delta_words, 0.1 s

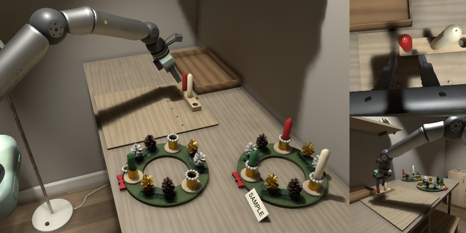R 0 587 1117, 44 88 15, 33 0 -94, 33. Camera 1572, -1 57 82, 100 1 0

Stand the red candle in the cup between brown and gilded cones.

R right 14 down 10 away 5
